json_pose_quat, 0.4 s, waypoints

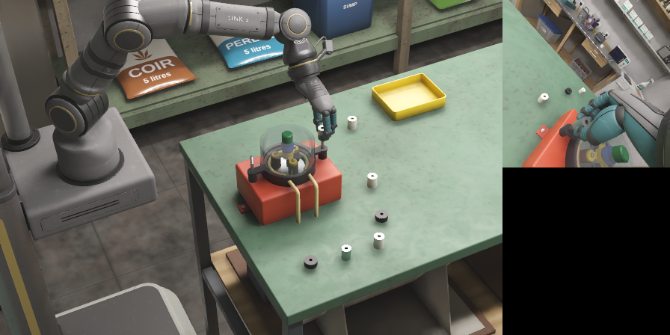R 482 -288 136, 0 0 -100, 0 -100 0, 10, tips 13 27 104, 21 49 106, 5 51 105. Base. Camera -146 -1448 1173, 29 70 -65, 91 -41 -5
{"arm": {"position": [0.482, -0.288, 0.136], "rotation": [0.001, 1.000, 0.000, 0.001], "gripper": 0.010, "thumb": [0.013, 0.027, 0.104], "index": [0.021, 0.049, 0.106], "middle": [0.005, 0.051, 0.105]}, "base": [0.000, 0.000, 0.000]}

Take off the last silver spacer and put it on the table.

{"arm": {"position": [0.501, -0.292, 0.162], "rotation": [0.001, 0.996, 0.085, 0.002], "gripper": 0.000, "thumb": [0.014, 0.036, 0.102], "index": [0.019, 0.043, 0.104], "middle": [0.005, 0.046, 0.103]}}
